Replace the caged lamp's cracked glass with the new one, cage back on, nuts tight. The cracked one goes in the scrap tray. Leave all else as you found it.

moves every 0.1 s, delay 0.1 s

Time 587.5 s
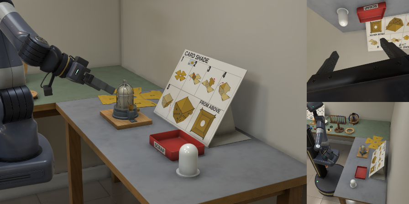C517 R465590568580554527458518589110e370521611

hold
R501501506500497502500
R502503517500493504500
R502505530501488507500
R503506542501482511500
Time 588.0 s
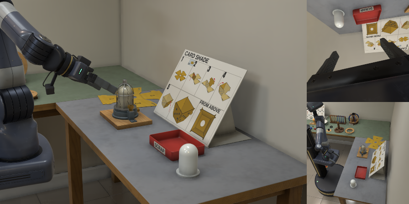C517 R465591576573559535448515584110e368521609

R503506549499479513500
R503506552497478513500
R503502552496479513500
R503495552495480514460
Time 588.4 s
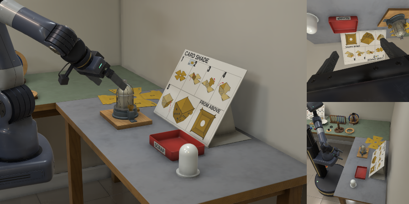C517 R466593598546573551423505563110e368520600

R503492551493480513460
R503493549492481512460
R503496549491482511460
R504500550489482509460
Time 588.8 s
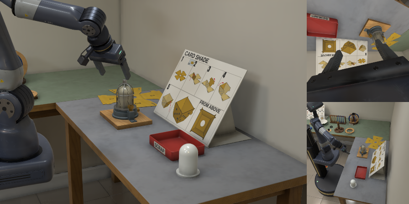C517 R467591620517585549408496539078e376518592

R505504550488483507460
R506507548487484506467
R506510547487485505500
R506513546486485503500
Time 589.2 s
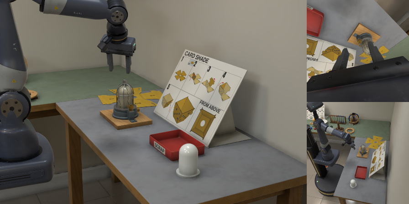C517 R469594642498595532402492516042e394518594

R507516544486486500500
R507518545487487498500
R507517542488489497500
R507517538489490496500
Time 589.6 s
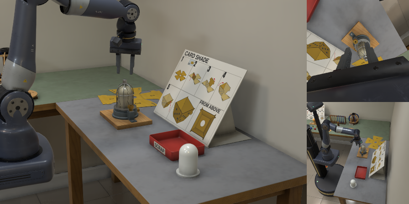C517 R472601662495599511400496498036e409522608

R507515532491492496500
R505510523494494497500
R502505512497497498500
R501502504
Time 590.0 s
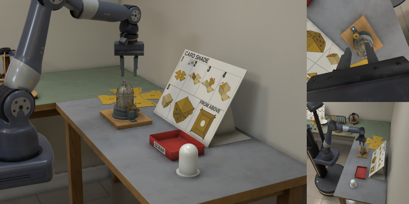C517 R474606673499600500401499489036e415526618

hold
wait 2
R499499499
hold
R499498498
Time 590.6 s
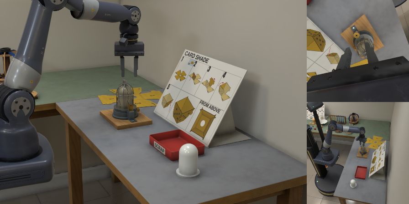C517 R474607673500600500401500489036e415526618

hold
R499499498
hold
hold
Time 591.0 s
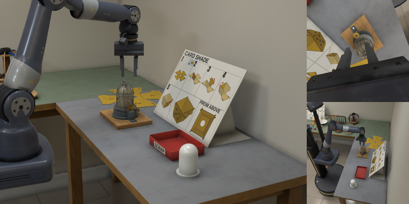C517 R474606673500600500401500489036e414526617

R501510499500499500497
R502522500
R503534500
R503542500
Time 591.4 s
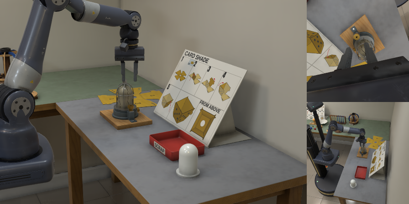C517 R475615673499600500401499488033e417527619

R502546499
R501542499
R500534499500502499500
R500525499500504499500
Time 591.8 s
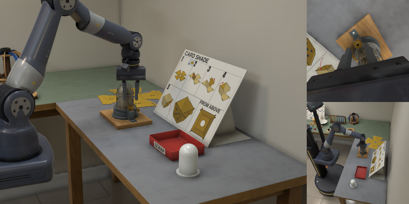C517 R476634673500600500401500489033e422532624

R499516499500505500500
R499510499501507500500
R500507499501507500500
R500505499500506500500
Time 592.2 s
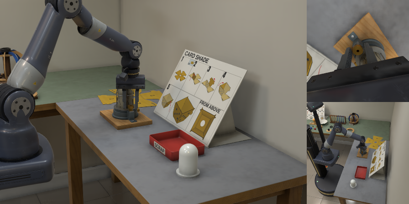C517 R476640673500600500400500499033e424533626

R500502499500504500500
hold
hold
R499499500500500500486
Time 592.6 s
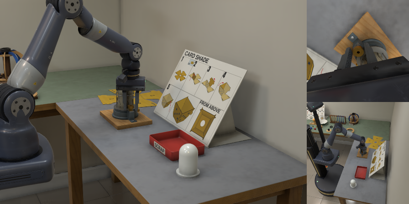C517 R476640673500600500400500502033e425534626

hold
R500499499
hold
hold
R500499499500500500494
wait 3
R500499499500484500490
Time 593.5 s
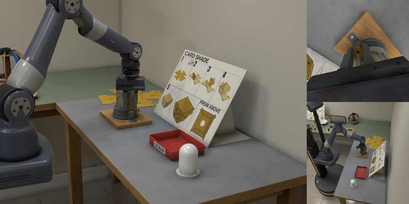C517 R476640673500600500400500502024e425534626

R500499499500468500500
R500499499500460500500
R500499499501460500510
R499499499501474500500
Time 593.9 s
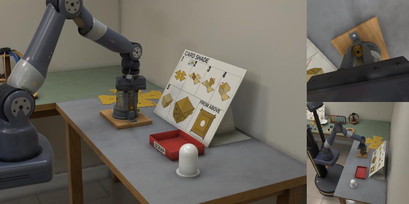C517 R476640673500600500410500456024e425534626

R499499499500493500500
R495499501500506500500
R492500503500513500500
R497499504500510500492
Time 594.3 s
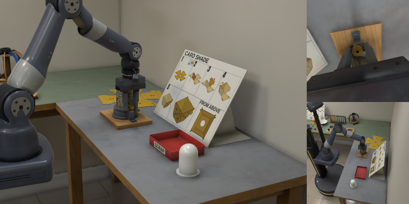C517 R475640674500600500414500449034e424533627

R504499502500504500500
R508500493
R509499485
R504499487
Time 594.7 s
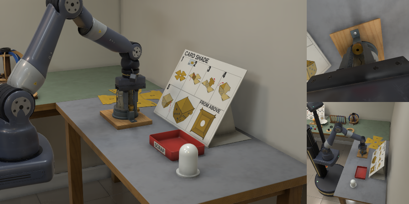C517 R476640673500600500411500455027e425534626

R496499494
R490499504
R488499512
R492500511
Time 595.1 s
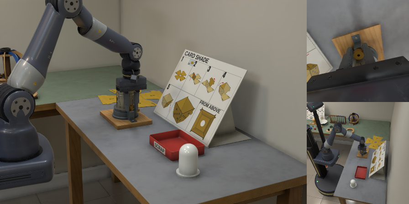C517 R476640672501600500411501455027e424533626

R500500505
R506500494
R509499485
R504499486
